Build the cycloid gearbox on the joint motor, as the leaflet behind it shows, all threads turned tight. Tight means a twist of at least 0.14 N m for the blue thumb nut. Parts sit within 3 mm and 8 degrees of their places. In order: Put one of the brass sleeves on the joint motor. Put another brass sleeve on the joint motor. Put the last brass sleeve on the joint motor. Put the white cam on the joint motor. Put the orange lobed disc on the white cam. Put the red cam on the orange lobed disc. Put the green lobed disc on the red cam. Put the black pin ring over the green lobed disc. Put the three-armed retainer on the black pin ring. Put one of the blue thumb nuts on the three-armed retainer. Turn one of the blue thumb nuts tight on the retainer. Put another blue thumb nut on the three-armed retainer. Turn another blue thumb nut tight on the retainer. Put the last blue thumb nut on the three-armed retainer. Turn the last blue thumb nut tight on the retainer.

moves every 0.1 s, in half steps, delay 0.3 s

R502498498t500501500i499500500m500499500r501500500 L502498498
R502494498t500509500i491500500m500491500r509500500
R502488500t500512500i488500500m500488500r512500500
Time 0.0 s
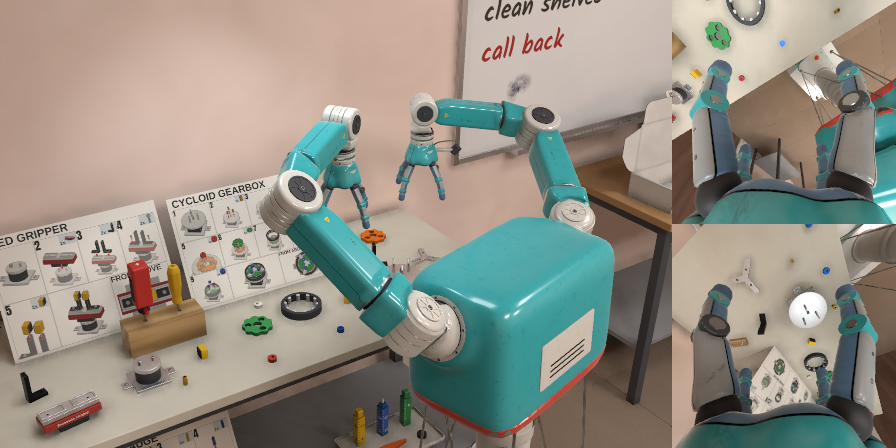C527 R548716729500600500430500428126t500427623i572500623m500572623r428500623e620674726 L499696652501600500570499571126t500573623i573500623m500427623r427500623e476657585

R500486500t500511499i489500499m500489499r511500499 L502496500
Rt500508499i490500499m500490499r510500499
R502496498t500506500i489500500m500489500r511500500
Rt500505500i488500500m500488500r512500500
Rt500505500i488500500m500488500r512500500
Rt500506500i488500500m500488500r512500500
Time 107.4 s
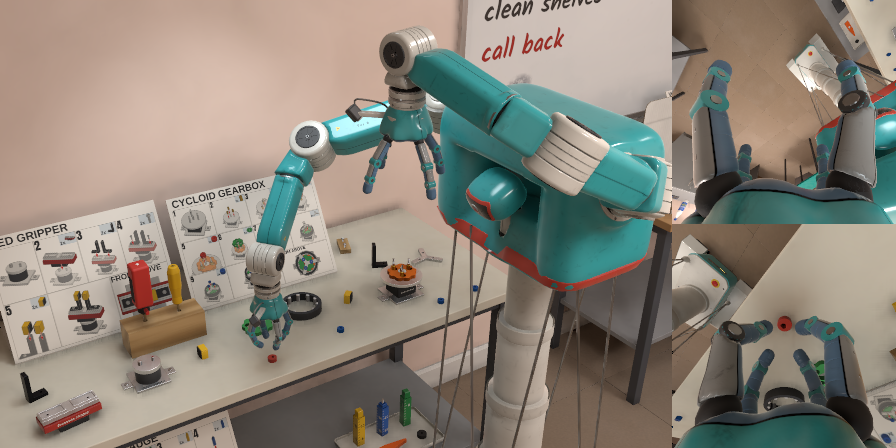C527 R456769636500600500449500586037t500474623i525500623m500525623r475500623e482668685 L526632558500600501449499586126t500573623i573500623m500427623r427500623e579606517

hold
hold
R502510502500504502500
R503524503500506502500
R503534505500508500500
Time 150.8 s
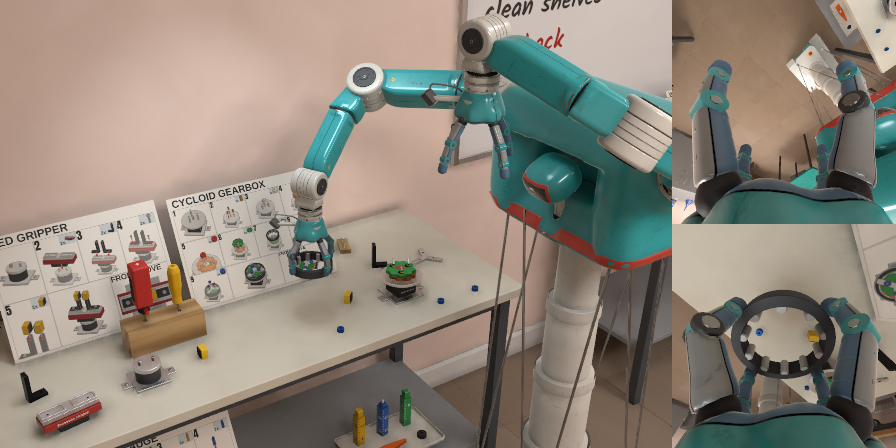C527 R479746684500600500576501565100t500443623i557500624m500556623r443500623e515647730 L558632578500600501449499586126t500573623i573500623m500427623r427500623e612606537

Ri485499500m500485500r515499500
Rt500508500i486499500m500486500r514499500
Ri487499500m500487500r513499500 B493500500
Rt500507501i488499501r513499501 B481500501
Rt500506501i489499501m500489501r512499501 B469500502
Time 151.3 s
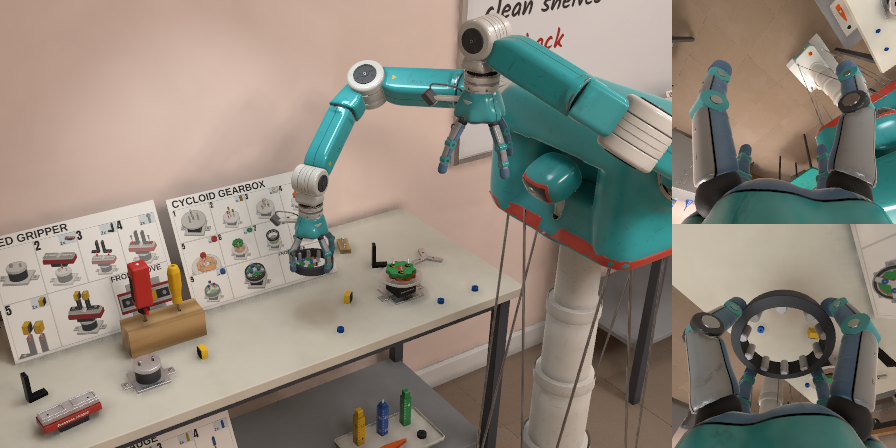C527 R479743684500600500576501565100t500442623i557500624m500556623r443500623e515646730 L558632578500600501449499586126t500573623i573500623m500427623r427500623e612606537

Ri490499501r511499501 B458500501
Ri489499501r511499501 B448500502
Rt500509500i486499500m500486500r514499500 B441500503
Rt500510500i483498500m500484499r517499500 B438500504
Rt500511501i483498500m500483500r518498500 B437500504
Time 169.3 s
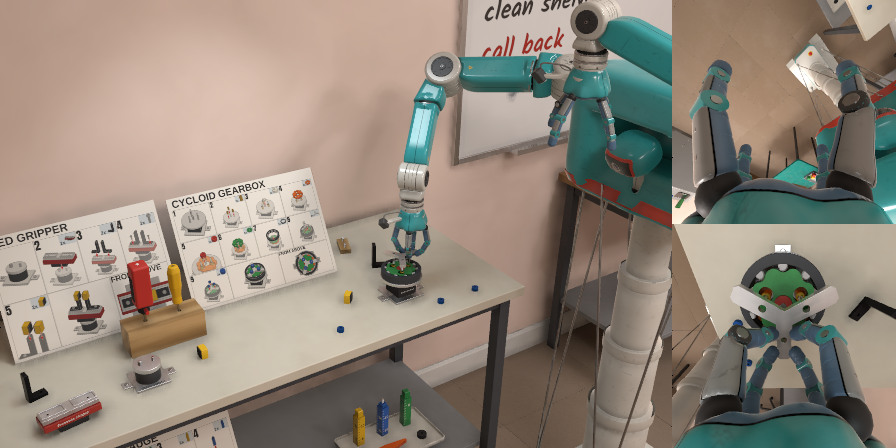C527 R542755715500600500523500597020t500483622i517500622m500517621r483500622e565649760 L611632609500600501447499585126t500573623i573500623m500427623r427500623e666605569

R500514500
R502512500
R502510502
R500506502
hold
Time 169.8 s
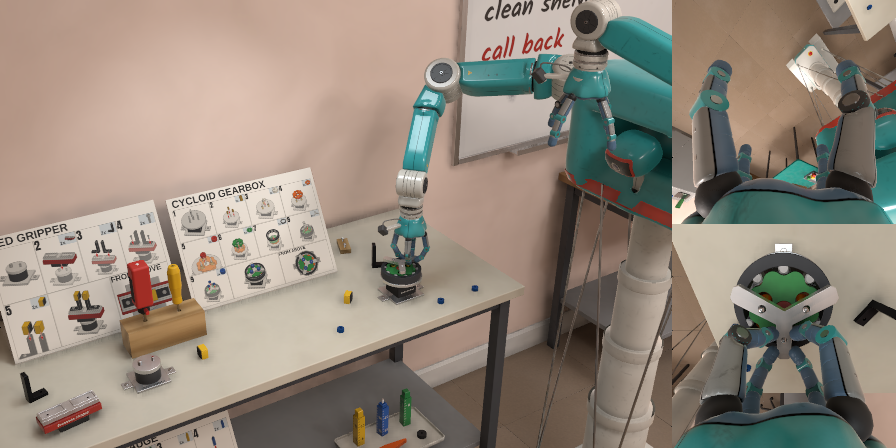C527 R542760715501600500523500597020t500483622i517500622m500517621r483500622e565653758 L611632609500600501447499585126t500573623i573500623m500427623r427500623e666605569

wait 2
Rt500505498i492500497m500492497r508500497
Rt500501500i499500500m500499500r501500500
Rt500499500i501500500m500501500r499500500
Rt500498500i502500500m500502500r498500500
Rt500496499i503500499m500503499r497500499
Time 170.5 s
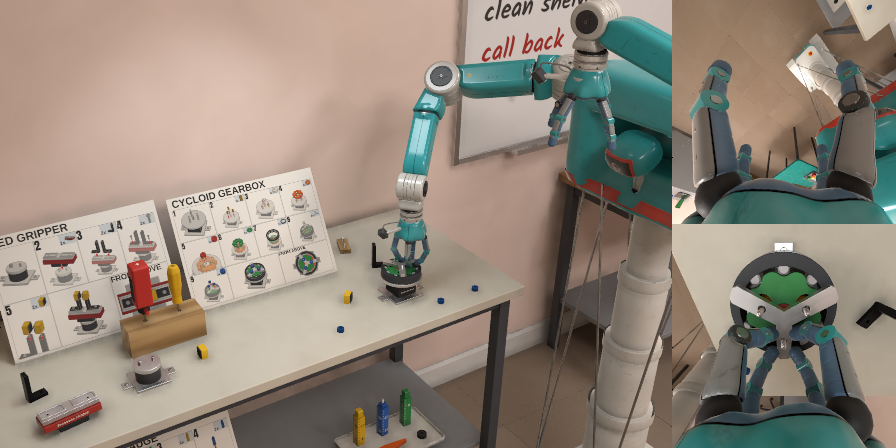C527 R542762715501600500523500597021t500483622i517500622m500517622r483500622e565654758 L612632609500600501447499585126t500573623i573500623m500427623r427500623e666605569

Ri504500500m500504500r497500500
Rt500497500r497500500
Ri501500500m500501500
Rt500498501i502500501m500502501r497500501
Rt500498501i502500501m500502501
R502490500t500498501i503500501m500503501r497500501
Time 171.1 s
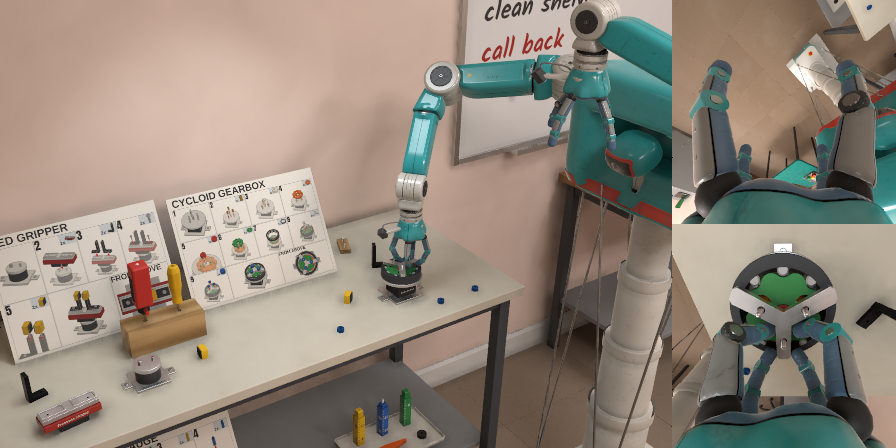C527 R542762715501600500523500597031t500477622i522500622m500523622r478500622e565654758 L611632609500600501447499585126t500573623i573500623m500427623r427500623e666605569

R502476500t500498500r498500500
R500466502
R500462502t500499500
R502470502
hold
hold
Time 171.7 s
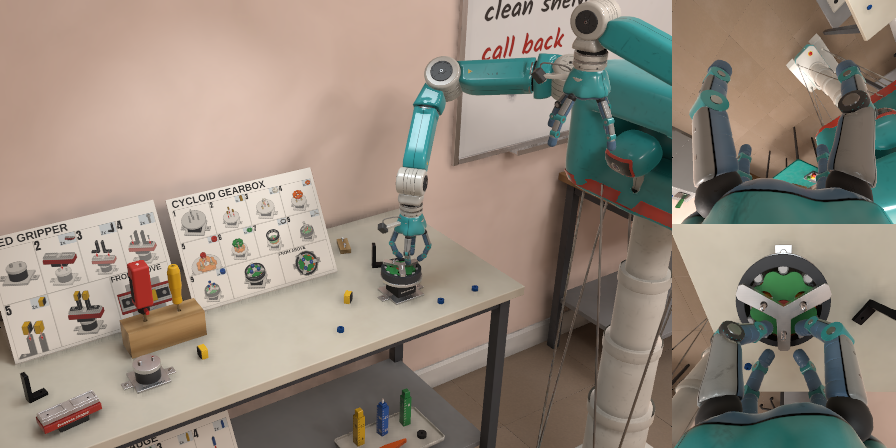C527 R542758715500600500523500597037t500475623i525500623m500525623r475500623e565652759 L611632609500600501447499585126t500573623i573500623m500427623r427500623e666605569

hold
R504480499500494500500t500503499i497500499m500497499r503500499
R509462496500488502500t500512495i483500493m500483493r516500493
R526462480500480502500t500503499i496500499m500496499r504500499e498470500
R547476463500472500500t500510495i485500493m500485493r515500493e495484487
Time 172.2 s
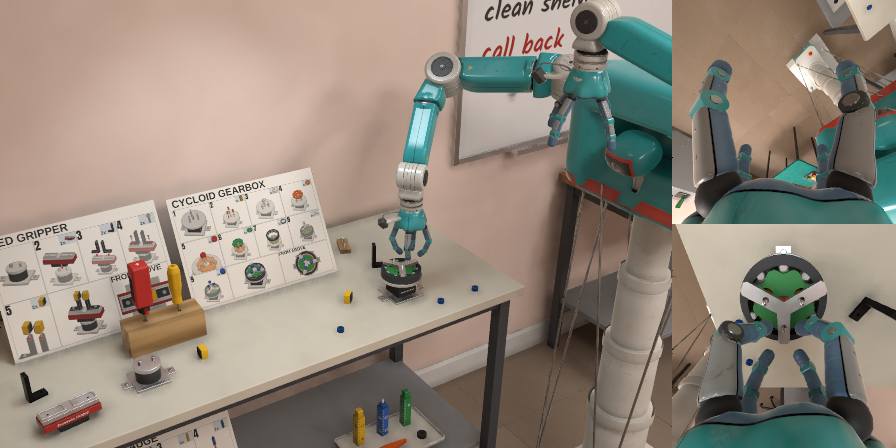C527 R542755715501600500523500597037t500474623i525500623m500525623r475500623e565649760 L611632609500600501447499585126t500573623i573500623m500427623r427500623e666605569

R559506452500466500500t500496503i506500504m500506504r494500504e489502472
R560532449500464500500t500502500i495500499m500495499r504500499
R556550457500464500500t500494503i509500504m500509504r491500504
R547556463500468500500
R534556476500474500500t500496502
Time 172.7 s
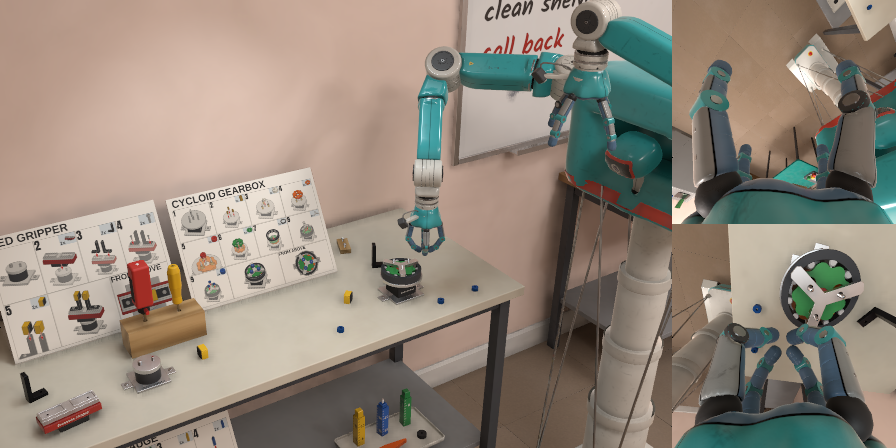C527 R551750708500600500502500600016t500484620i513500619m500513619r487500619e564645758 L612632609500600501447499585126t500573623i573500623m500427623r427500623e666606569

R519552485500480500500
R509540494500486500500r499500501
R506528499498490500500
R502512500
hold
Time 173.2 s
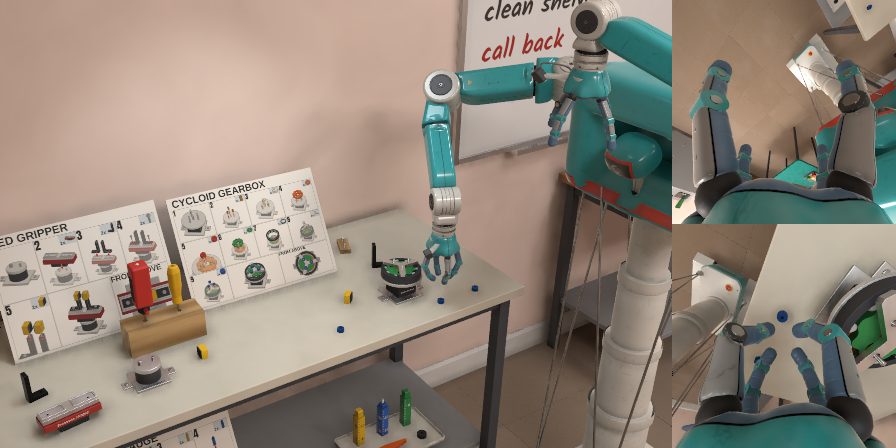C527 R561764699500600500475500597030t500478623i521500623m500521623r478500622e563656747 L611632609500600501447499585126t500573623i573500623m500427623r427500623e666606569

hold
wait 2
R500510502500494500500
R502524502502486500500
R502536502502476500500
R500542502500472500500
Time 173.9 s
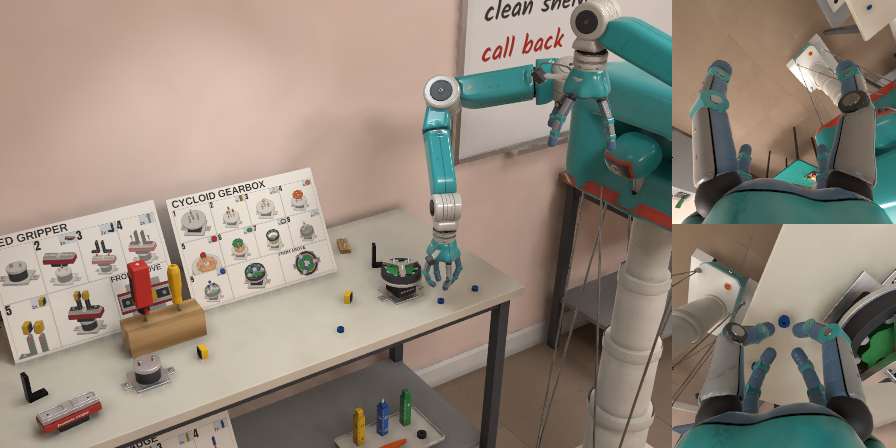C527 R562768699500600500471500596031t500477623i522500623m500522623r478500623e563659746 L611632609500600501447499585126t500573623i573500623m500427623r427500623e666606569

R502540502500474500500
R502532502500480500500
R500524502500488500500
R500516500
R502508502
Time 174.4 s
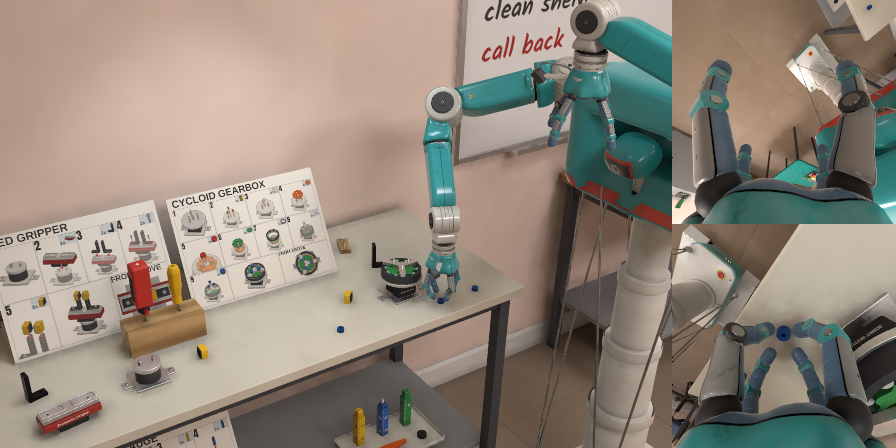C527 R562778699500600500452500588031t500477623i522500623m500522623r478500623e564666742 L611632609500600501447499585126t500573623i573500623m500427623r427500623e666606569

hold
R500504502500500500500
hold
Ri501500501
R500504502500500502500r499500500
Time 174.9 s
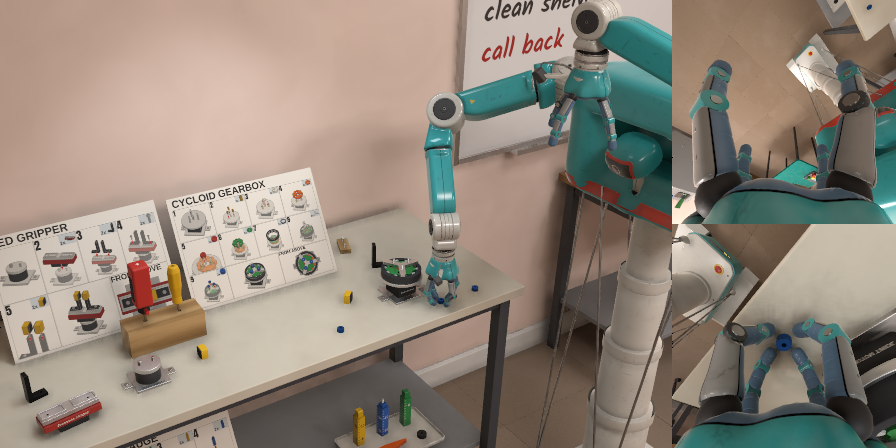C527 R562782699500600500447500585030t500478623i522500623m500522623r478500623e565669741 L612632609500600501447499585126t500573623i573500623m500427623r427500623e666606569

hold
hold
Rt500503501i497500501m500497501r503500501
Rt500504500i496500500m500491500r509500500
Rt500505500i495500500m500496500r507500500
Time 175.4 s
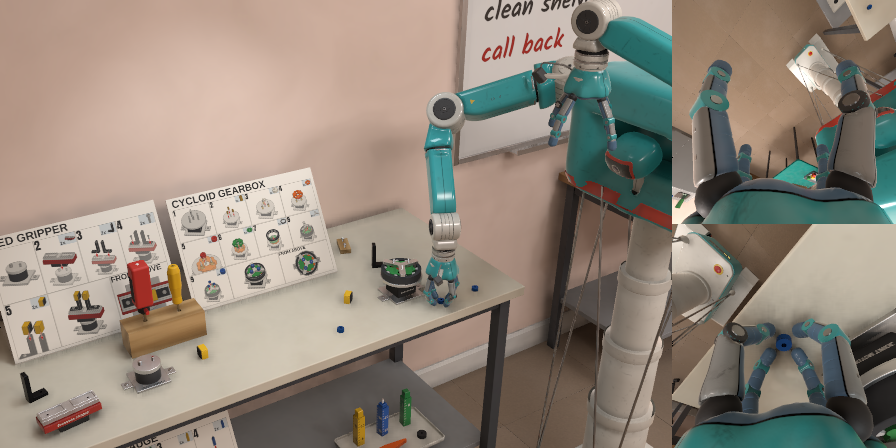C527 R562782699500600500447500585030t500478623i521500623m500522623r478500623e565669741 L612632609500600501447499585126t500573623i573500623m500427623r427500623e666606569

Rt500506500i495500500m500494500
Rt500505500i495500500m500496500r504500500
Rt500501500i499500500m500499500r501500500
Rt500512494i483500491m500483491r518500491
Rt500518489i474500483m500474483r526500483
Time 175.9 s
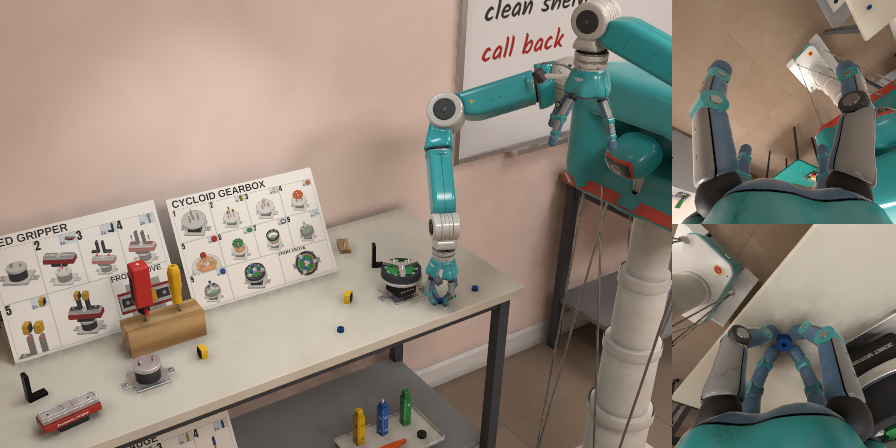C527 R562782698500600500447500585020t500483623i517500623m500516623r484500623e565669741 L612632609500600501447499585126t500573623i573500623m500427623r427500623e666606569

R501500506t500518489i474500483m500474483r526500483
R501484506r526500482e498484498
R501464504500498500500t500518489i474500482m500475482
R497446497500486500500
R495440497500474500500
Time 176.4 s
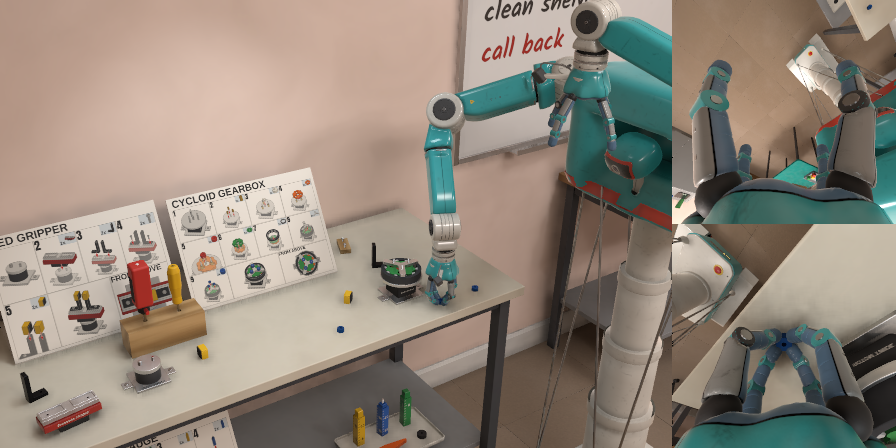C527 R562782699500600500447500585011t500487622i513500622m500512622r488500622e565669741 L612632609500600501447499585126t500573623i573500623m500427623r427500623e666606569

R487440495500466500500
R480446492500462500500
R475454489500462500500
R473462488500462500500
R468466487500462500500
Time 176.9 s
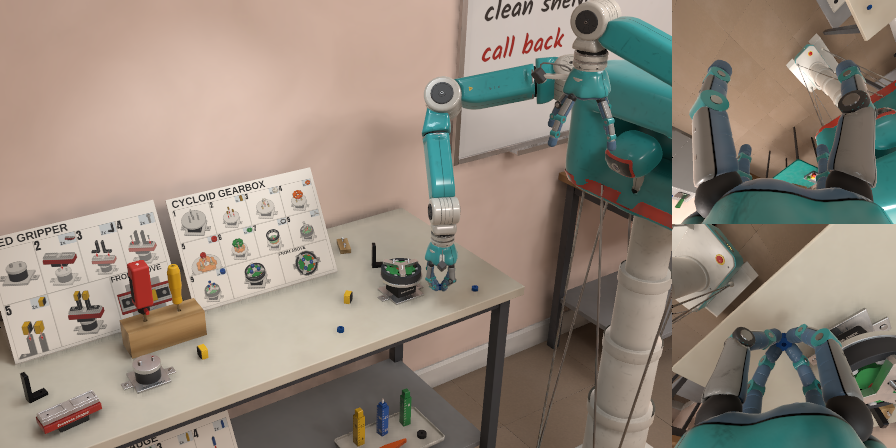C527 R560770698500600500434500575011t500487622i513500622m500512622r488500622e562658743 L611632609500600501447499585126t500573623i573500623m500427623r427500623e666606569

R468468487500462500500
R469470489502462500500
R469470489500462500500
R469470489500462500500
R468472493500462500500
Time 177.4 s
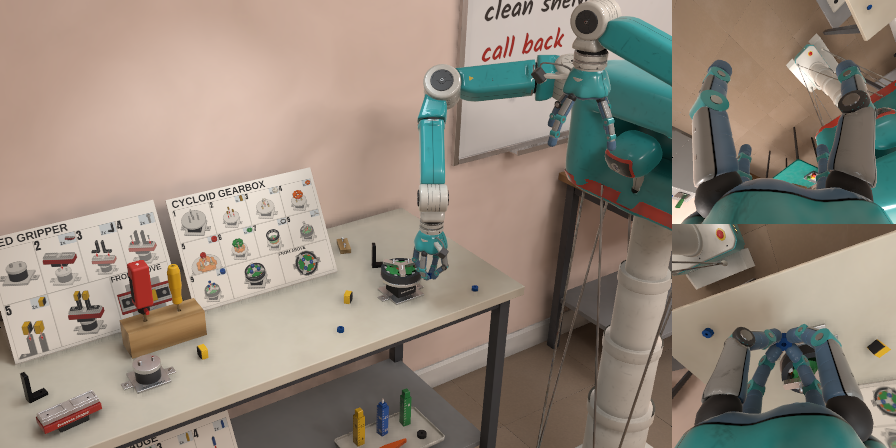C527 R553761695500600500413500550011t500487622i513500622m500512622r488500622e562651742 L611632609500600501447499585126t500573623i573500623m500427623r427500623e666606569

R469472499500460500500
R466474506500460500500
R468476511500462500500
R472478521500462500500
R476482530500462500500
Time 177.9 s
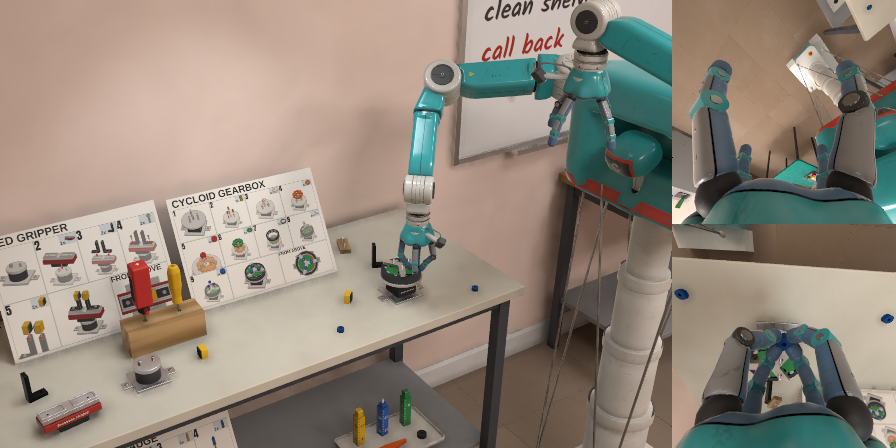C527 R543753692500600500401500513011t500487622i513500622m500512622r488500622e561648742 L611632609500600501447499585126t500573623i573500623m500427623r427500623e666606569

R480488537500462500500
R483492545500462500500
R488496546500462500500e504494526
R490498547500462500500
R490500547500462500500
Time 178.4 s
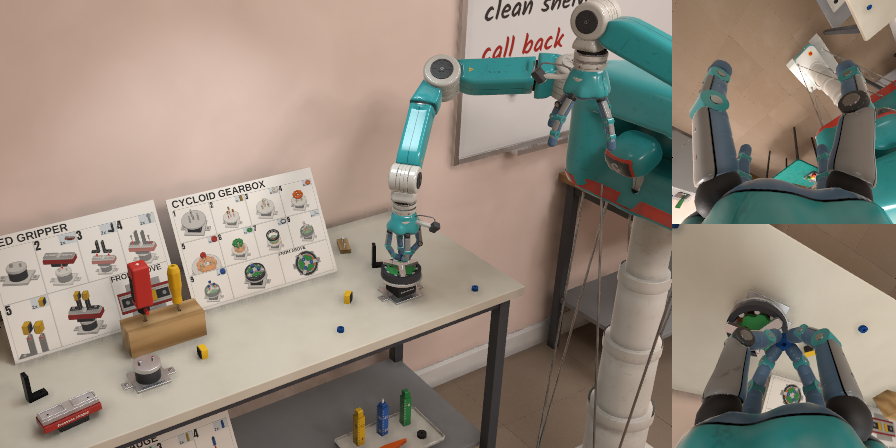C527 R535748698500600500403500477011t500487622i513500622m500512622r488500622e562647747 L611632609500600501447499585126t500573623i573500623m500427623r427500623e666606569

R492510545500462500500
R490522539500466500500
R496526526500472500500
R498522511500482500500
R501512504500490500500
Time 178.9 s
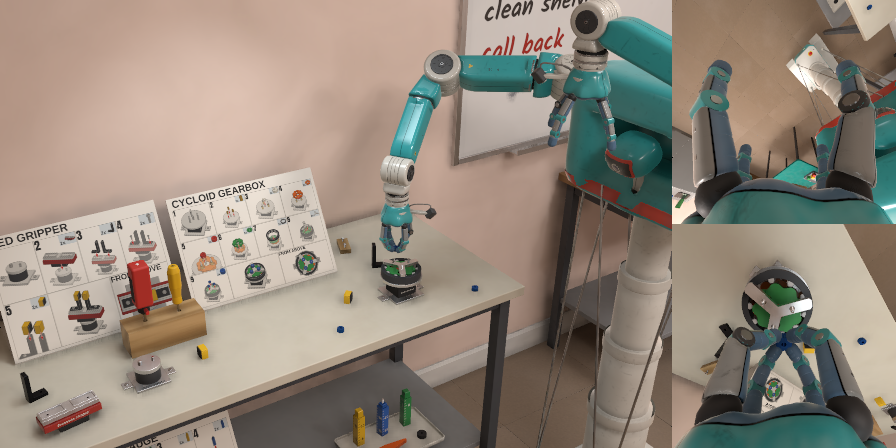C527 R532749711500600500416500445011t500487622i513500622m500512622r488500622e563646754 L611632609500600501447499585126t500573623i573500623m500427623r427500623e666606569

hold
R502498500
hold
hold
hold
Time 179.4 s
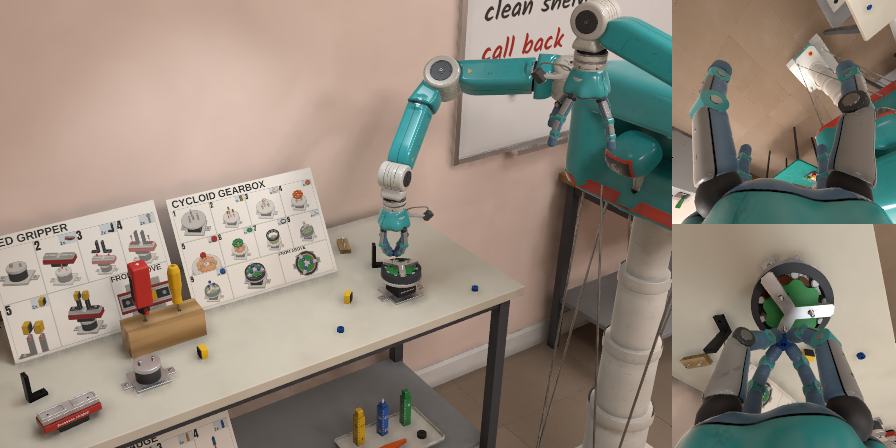C527 R531754714500600500426500433011t500487622i513500622m500512622r488500622e564650755 L611632609500600501447499585126t500573623i573500623m500427623r427500623e666606569

R502504502
R502510502
R502512502
R502512500
R502512500
R502510502
R502508502
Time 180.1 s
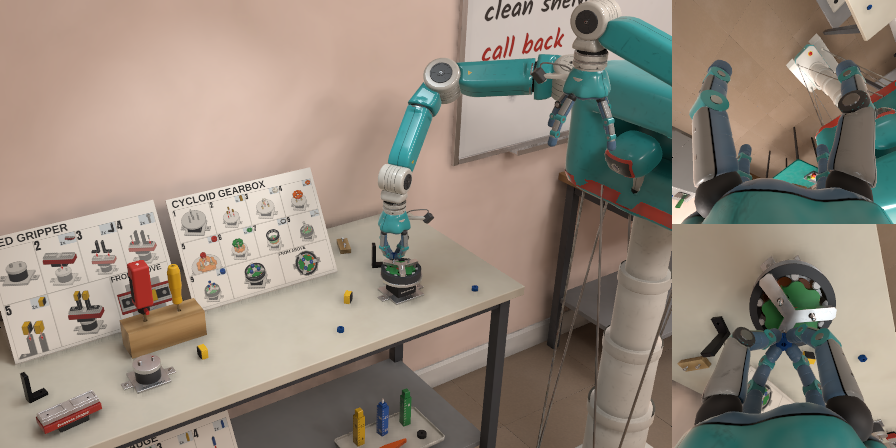C527 R531756714500600500426500433011t500487622i513500622m500512622r488500622e564652754 L611632609500600501447499585126t500573623i573500623m500427623r427500623e666606569

R500506500
R502502500
R502500500498500500500i475499483m500476484
R502500500
hold
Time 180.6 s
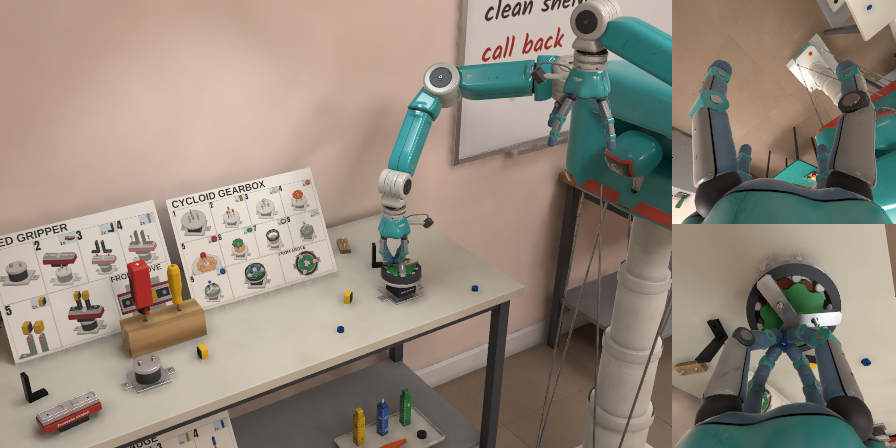C527 R531760714500600501426500433011t500487622i513500622m500512622r488500622e564654753 L611632609500600501447499585126t500573623i573500623m500427623r427500623e666606569

R502500500500508500500
R502498500500546500500
R502498500500588500500e498492492
R502498500500608500500
R502498500500612500500
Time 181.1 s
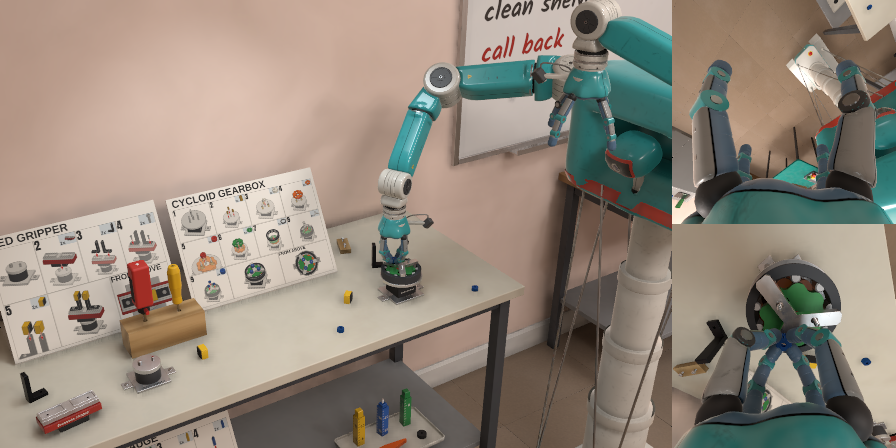C527 R531760714500600500424500435011t500487622i513500622m500512622r488500622e564654754 L612632609500600501447499585126t500573623i573500623m500427623r427500623e666606569

R502498500500612500500
R502498500500612500500
R502498500500612500500e498490490
R502498500500612500500
R502498498500612500500
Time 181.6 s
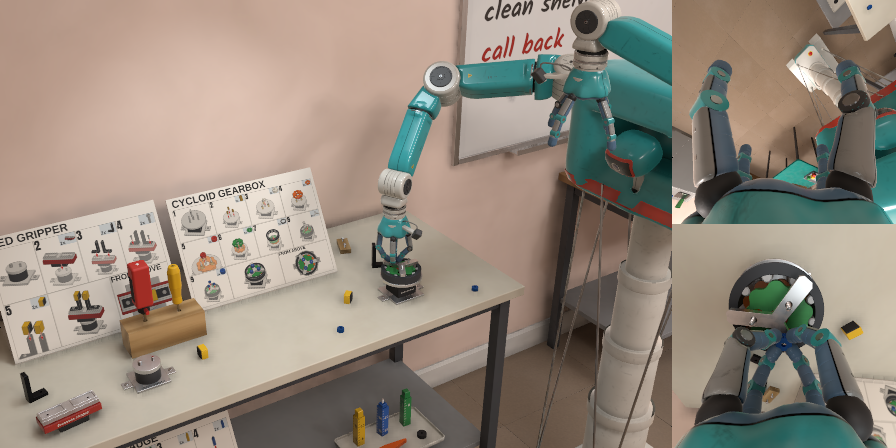C527 R531760714500600500402500521011t500487622i513500622m500512622r488500622e563653752 L611632609500600501447499585126t500573623i573500623m500427623r427500623e666605569

R502498498500612500500t500517490i475499483r526499482
R502498500500612500500e497490486
R500498500500612500500
R500498500500612500500
R500498500500612500500
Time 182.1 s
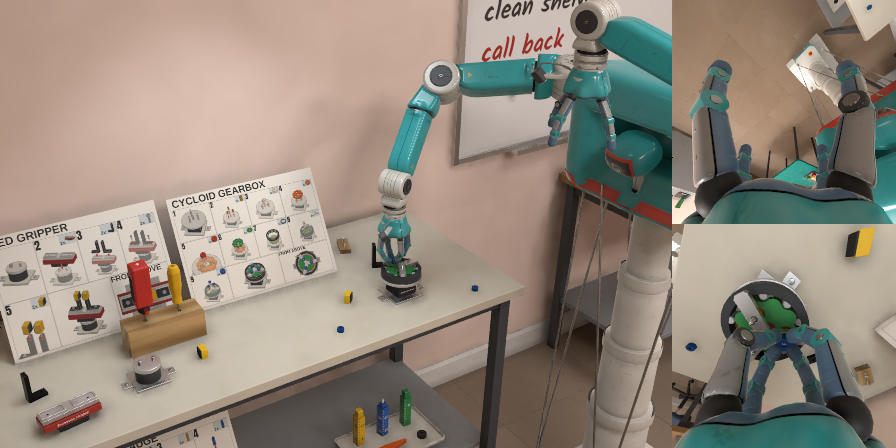C527 R531760714500600500469500595011t500487622i513500622m500512622r488500622e563651750 L611632609500600501447499585126t500573623i573500623m500427623r427500623e666605569

R500498500500610500500t500516490i476499484m500476484r525499483
R500498500502610500500
R500498500502612500500e498500492
R500498500500612500500
R500498500500614502500e500502502
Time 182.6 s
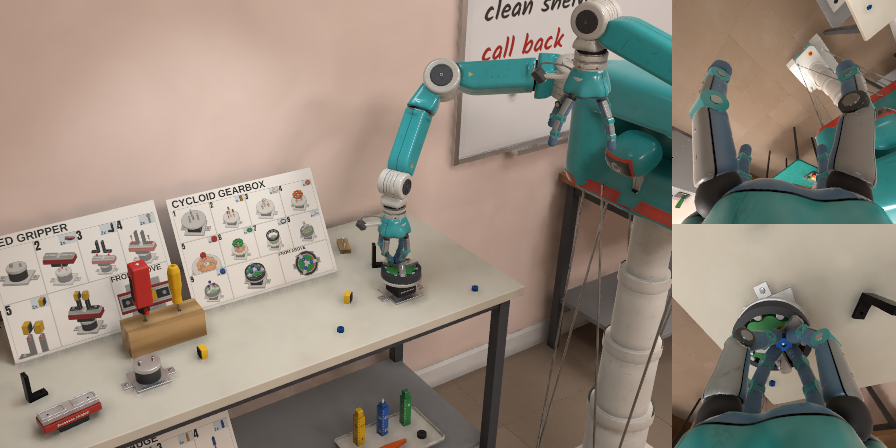C527 R531760714500600499565500576011t500487622i513500622m500512622r488500622e562649747 L612632609500600501447499585126t500573623i573500623m500427623r427500623e666606569

R500498500502612500500
R500498500500612500500e500504502
R500498500500612500500
R500498502500612500500e501504506
R502498500500614500500
